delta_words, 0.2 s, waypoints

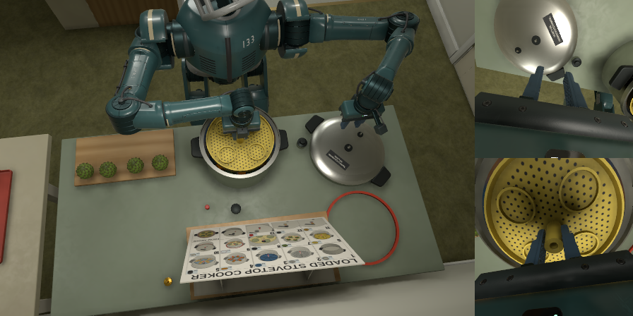R 17 987 431, -1 100 -2, 99 1 11, 25. L 363 938 451, 0 100 0, -99 0 -13, 34. Base. Camera 1962, 1 94 34, 100 -1 0

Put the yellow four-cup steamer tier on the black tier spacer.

R down 5 away 1 close 9 L right 0 B500500500
